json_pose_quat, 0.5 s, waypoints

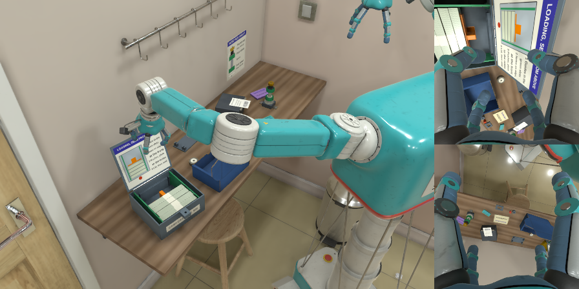R 289 -10 535, 0 0 -100, 0 100 0, 126, tips 0 -73 123, 72 0 123, 0 72 123, -72 0 123. L 398 691 275, 27 8 -96, 46 86 20, 70, tips 0 42 123, 42 0 123, 0 -42 123, -42 0 123. Base. Camera -461 878 1011, 67 -33 -66, -44 -90 0
{"right": {"position": [0.289, -0.010, 0.535], "rotation": [0.001, 0.001, -1.000, 0.000], "gripper": 0.126, "thumb": [0.000, -0.073, 0.123], "index": [0.072, 0.000, 0.123], "middle": [0.000, 0.072, 0.123], "ring": [-0.072, 0.000, 0.123]}, "left": {"position": [0.398, 0.691, 0.275], "rotation": [0.123, 0.250, 0.957, 0.074], "gripper": 0.070, "thumb": [0.000, 0.042, 0.123], "index": [0.042, 0.000, 0.123], "middle": [0.000, -0.042, 0.123], "ring": [-0.042, 0.000, 0.123]}, "base": [0.000, 0.000, 0.000]}

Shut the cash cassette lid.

{"right": {"position": [0.290, -0.010, 0.535]}, "left": {"position": [0.441, 0.708, 0.272], "rotation": [0.149, 0.245, 0.954, 0.088], "middle": [0.000, -0.041, 0.123]}}
